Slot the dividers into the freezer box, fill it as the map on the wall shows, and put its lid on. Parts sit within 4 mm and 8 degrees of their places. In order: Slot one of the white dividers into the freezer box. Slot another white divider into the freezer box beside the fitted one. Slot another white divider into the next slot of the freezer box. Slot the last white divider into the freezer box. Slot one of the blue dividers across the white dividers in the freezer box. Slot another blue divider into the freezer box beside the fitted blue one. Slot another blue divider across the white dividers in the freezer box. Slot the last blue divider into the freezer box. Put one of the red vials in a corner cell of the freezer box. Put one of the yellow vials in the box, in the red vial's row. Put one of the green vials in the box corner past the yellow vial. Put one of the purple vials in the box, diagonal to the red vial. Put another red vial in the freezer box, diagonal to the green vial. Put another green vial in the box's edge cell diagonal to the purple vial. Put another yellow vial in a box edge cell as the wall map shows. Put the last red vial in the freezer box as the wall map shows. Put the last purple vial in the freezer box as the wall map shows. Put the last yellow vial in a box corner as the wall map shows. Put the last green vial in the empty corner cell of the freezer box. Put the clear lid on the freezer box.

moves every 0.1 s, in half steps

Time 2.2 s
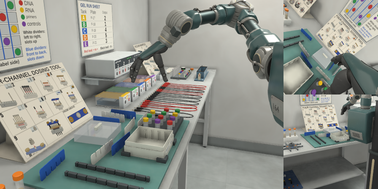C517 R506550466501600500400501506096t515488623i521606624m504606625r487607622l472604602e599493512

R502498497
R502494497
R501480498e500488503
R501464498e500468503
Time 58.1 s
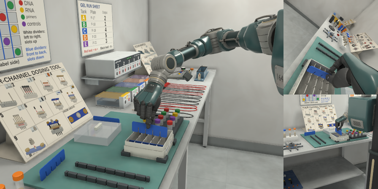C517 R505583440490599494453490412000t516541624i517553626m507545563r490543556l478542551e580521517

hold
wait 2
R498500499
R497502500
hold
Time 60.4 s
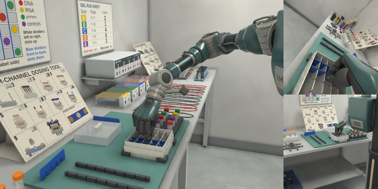C517 R504597440493599491452489413000t516541624i517553626m507545563r490543556l478542551e576525516

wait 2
R502500497t502508497i501491497
R502502497t501503499i500497499
Rt500499500i500501500
Rt500499500
Rt500498500i500502500
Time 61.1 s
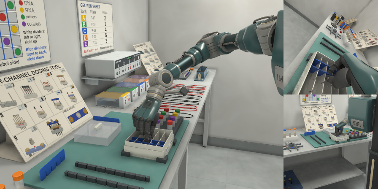C517 R504598440493599491452489413000t516539624i517554626m507545563r490543556l478542551e576525516

Rt500498500i500502500
Rt500494500i499507500m500500502r500499501l500499501
Ri499506500r500497503
Rm500499507r500498506l501498505
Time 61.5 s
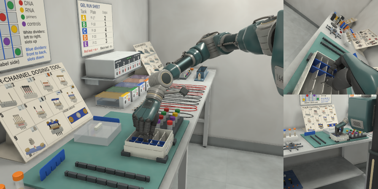C517 R504598440493599491452489413004t516534624i517560626m507545565r490541558l478541552e576525516

R501494498t499499500i499501500m500499504l501499503
R501472498t499495500i498505499m500499507r500500503l501499503
R499446502m500500505r500500502l500499504
R484426518501500498500m500500505r500500502
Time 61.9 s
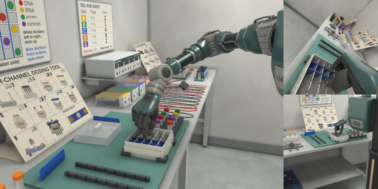C517 R504591441493599491452489413010t515529624i515564625m507544573r490540562l478539557e577523516

R466426542i500502500r500500502l500500504
R444450570501498498500r500500502l501500502
R431480588501498498500r500500502
R423496595r500500502
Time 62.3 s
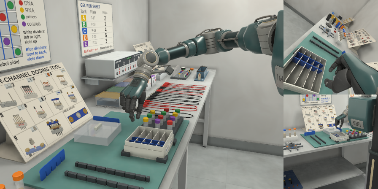C517 R491582456495599491453490412011t515528624i515565625m507544574r490540565l479539560e576521516

R422498596501500498500
R423498598504500498500e450506481
R425498596e443504476
R423498595503500500500
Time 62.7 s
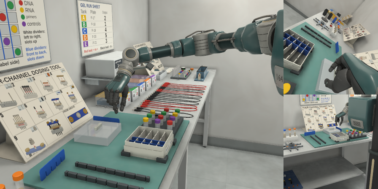C517 R475582476496600492453491412011t515528624i515565625m507544574r490540566l479539560e567523512

R426504594503500500500
R433520585503500500500
R446540570
R465544544503500500500
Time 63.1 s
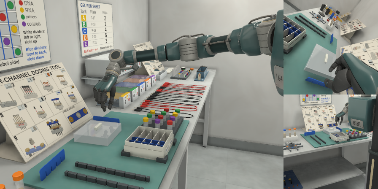C517 R461588493497600492454492412011t515528624i515565625m507544574r490540566l479539560e551527502

R482538524
R496522509
hold
hold
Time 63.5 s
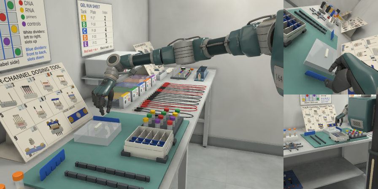C517 R460592495497600493454492412011t515528624i515565625m507544574r490540566l479539560e545529497

hold
hold
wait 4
R505506496501500498500t500505500i500497500
R505516496
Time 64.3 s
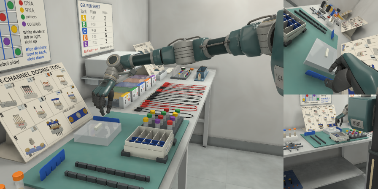C517 R460593495498600494454493412008t515530624i515564625m507544574r490540566l479539560e545530497

R502524497i500497500
R502524497t500504500i500496500
R502520497t500504500
R504512498t500504500i500496500
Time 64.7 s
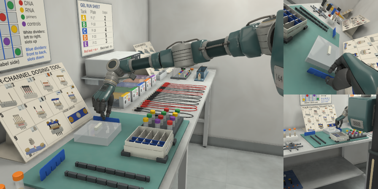C517 R460598495498600494454493412001t515536624i516560625m507544574r490540566l479539560e544532494

R505504496t500504500i500496500
R504500495t500504500i500496500
Rt500504500i500496500
Rt500504500i501496500
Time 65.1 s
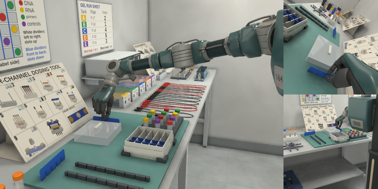C517 R460598495498600494454493412000t515540624i516556625m507544574r490540566l479539560e543532494

Rt500504500i501496500
Rt500502499i500499499
Rt501506498i501495498m500500499r500500499l500500499
Rt501510496i501490496m500500497r500500497l500500497
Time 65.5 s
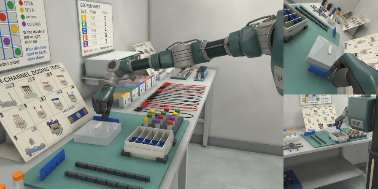C517 R460598495498600494454493412000t515541624i516555625m507544574r490540565l479539559e543532494

Rt501511496i502489496l501500497
Rm500500497r500500497
R505498496m500500497r500500497l501501497
R506498495m500500497
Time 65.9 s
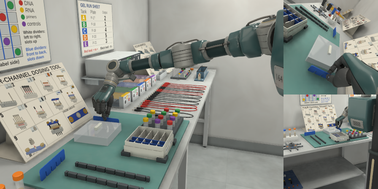C517 R460598495498600494454494412000t515542624i517554625m507544570r490540561l479539556e543532494

Rm500500497r500500497
R505496496m500500497r500501497l500500498
hold
Rm500500497r500501498l500500498
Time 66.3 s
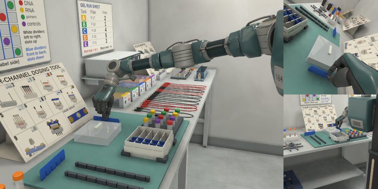C517 R460598495498600494454494412000t515542624i517554625m507544567r490541559l479540553e544532494

R504482498
R504458498m500500497r500501498l500501498
R508428493e520462527
R513404485
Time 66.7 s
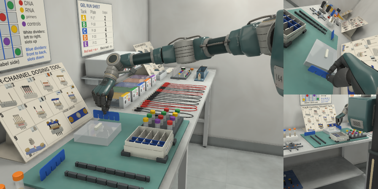C517 R460588494498600494454494412000t515542624i517554625m507544563r490542556l478541551e546529498

R530408470500500503500m500501499r499501499l500501499
R552442446
R569474429500500503500
R579490416499500504500
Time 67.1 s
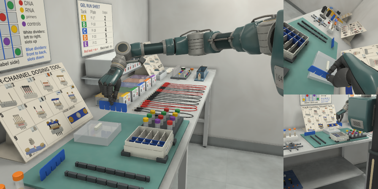C517 R471578484495600495454494412000t515542624i517554625m507545563r490542556l478541551e560522509

R585496408
R590500405500500503500
R590500405500500503500
R589500406499500504500e556484519
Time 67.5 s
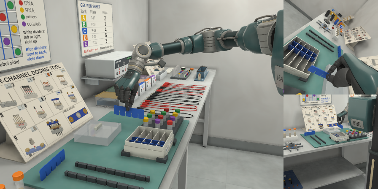C517 R489578465493600496453493412000t515542624i517554625m507545563r490542556l478541551e576520516

R587502408e547482514
R582506412500498503500
R575514418500498503500
R555524441
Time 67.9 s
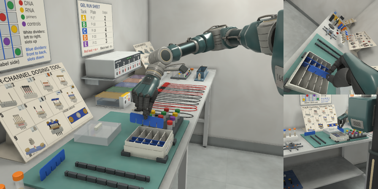C517 R505580449490599496454492412000t515542624i517554625m507545563r490542556l478541551e584518519

R534526463499500502500
R515518483
hold
R501500498
hold
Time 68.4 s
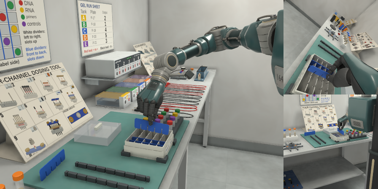C517 R508583446490599496454491412000t515542624i517554625m507545563r490542556l478541551e585519519

hold
hold
R500500500
R498500499t502510496r500501500
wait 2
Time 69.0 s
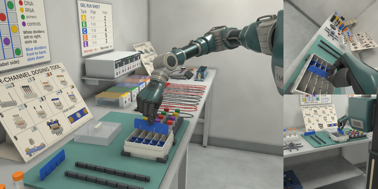C517 R507583446490599496454491412000t516542624i517554625m507545563r490543556l478541551e584519519

R501500498
R503506500500498500500
R503512500499496502500
R501516498
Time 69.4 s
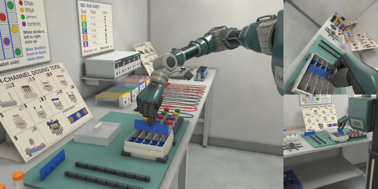C517 R507585446489599495455491411000t516542624i517554625m507545563r490543556l478541551e584519519

R501514498500498500500
R502514497
R505514496
R505518496
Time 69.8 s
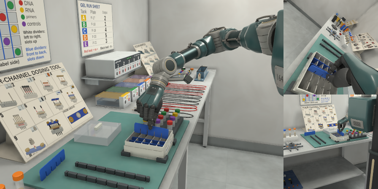C517 R508588446490599495456491411000t516542624i517554625m507545563r490543556l478541551e584520518

R501520498498500496500
R498528499496500492500
R496534499495500489500
R498532499
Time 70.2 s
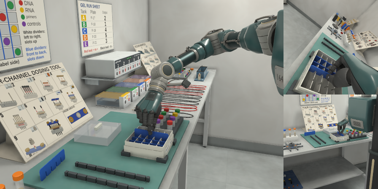C517 R507592446493600493456491411000t516542624i517554625m507545563r490543556l478541551e581522517

R500526500500500497500
R501514498
hold
R502500497
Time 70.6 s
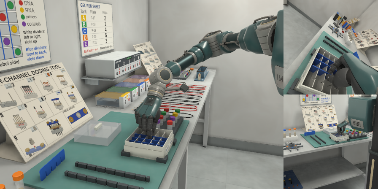C517 R507597446496600492455491411000t516542624i517554625m507545563r490543556l478541551e580524517

hold
Rt502507498i501492497
Rt500502499i500497499
R502500497t500499500i500501500
Rt500499500i500502500
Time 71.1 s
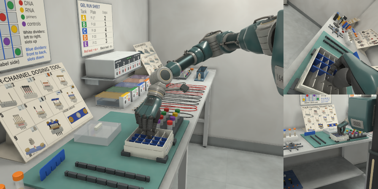C517 R507597446496600492455491411000t516541624i517555625m507545563r490543556l478541551e580524517

Rt500499500i500502500
Rt500498500i500502500
R501500498t500496500i499504500
Rt500495500m500500502r500499501l500499501
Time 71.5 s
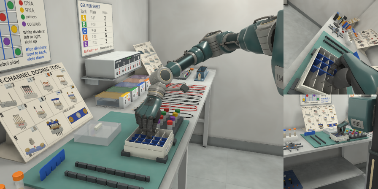C517 R507598446496600492455491411000t515539624i517557625m507545563r490543556l478541551e580524517

Rr500499502l501497503
Ri500500501m500499507r500498506l500499504
R502482497500504500500t500493500i500505500m500499504r500499504l501499503
R502456497500508500500m499499507r500499507l501500506
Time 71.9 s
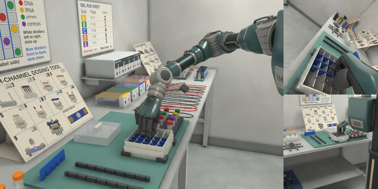C517 R507597446496600492455491411003t515534624i516561626m507544568r490541561l478540554e580523517

R485432489500522500500i499505499m499500505
R459424478501540498500m500500505
R427440464501552498500i499501500m500500502r500500502
R403470453500556500500m500500501l500500501e420508474
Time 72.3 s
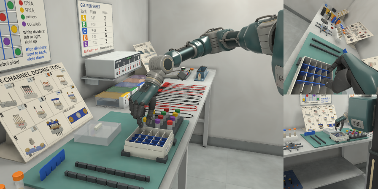C517 R499583443495600494434492425011t515529624i515565625m506544573r490541565l479539559e577521517

R390492447500558500500m500500501e401520459
R386500446500558500500e395526448
R386498446500560500500e395528438
R387500447500560500500
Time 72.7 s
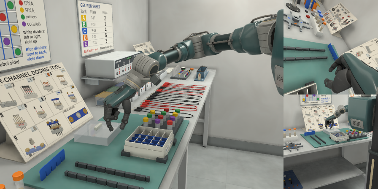C517 R476582433493600497410493457011t515529624i515566625m506544574r490541566l479539560e556525506

R387500447500560500500
R387502447500558500500
R386502446502558501500
R386502446503558500500e409508371
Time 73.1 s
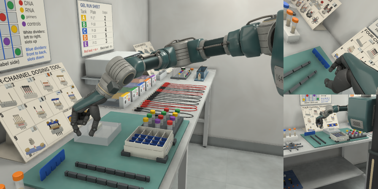C517 R452582422493600499400493497011t515529624i515566625m506544574r490541566l479539560e536531486

R398518450501556498500e421506365
R412538458500552500500
R440550471502544501500
R466546482502530501500
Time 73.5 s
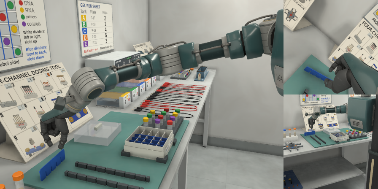C517 R434587414494600502405493529011t515529624i515566625m506544574r490541566l479539560e523533460

R488532493503518500500
R498516499
hold
hold
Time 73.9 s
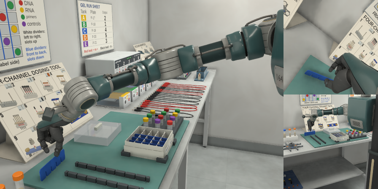C517 R431592413494600504409493540011t515529624i515566625m506544574r490541566l479539560e522535454

hold
hold
R502508497t500502500i500497500
R502516497t500504500i501496500
R501524498
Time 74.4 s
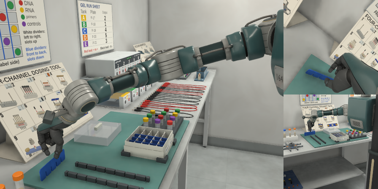C517 R431595412494600504408493540007t515531624i516563625m506544574r490541566l479539560e522536453

R501524498t500504500i501496500
R501522498t500503500i500496500
R501514498t500503500i500496500
Rt500503500i500496500
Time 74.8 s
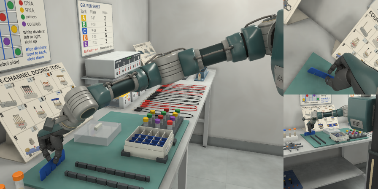C517 R431599412494600504408493540001t516535624i516558625m506544574r490541566l479539560e522538452

Rt499503500i500496500
Rt499503500i500496500
Rt500504500i501495500
Rt500504500i500495500
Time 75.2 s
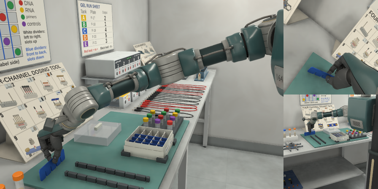C517 R431599412494600504408493540000t515538624i516554626m506544574r490541566l479539560e522538452

Rt500504500
Rt500502499i500497499
Rt501506498i501493497m500500498r500500498l500500499
R504496498t501510496i502489495m500500497r500500497l501500497
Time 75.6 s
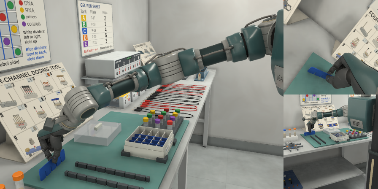C517 R431599412494600504408493540000t515539624i517552625m506544573r490541565l479539559e522538452

R504472498t501511496m500500497
R504440498500498500500t501511496m500500497r500500497l501501497e495470516
R514408505502484501500m500500497r500500497l501500497e500456547
R532398514502468501500i502489496m500500497e512456578
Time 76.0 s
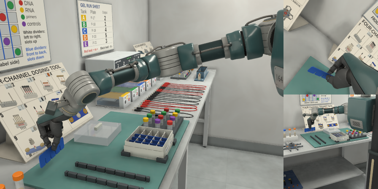C517 R432588413494600504407493536000t515540624i517552625m506544570r490541562l479540556e522533457

R568424532502454501500m500500497r500500497l500500498e538472617
R600464546502446501500e564490639
R620492556502442501500m500500497r500501497l500500498e585496644
R623500555502440501500e598490634
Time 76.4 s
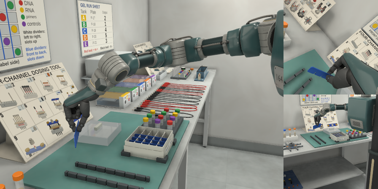C517 R452578423490600502401490496000t515540624i517552625m506544566r490541559l479540553e534529484

R623502555503440500500m500500497r500501498l500501498
R623502555503440500500
R623502555503440500500
R622502557502440501500t502510497m500501498r499501499l500501499
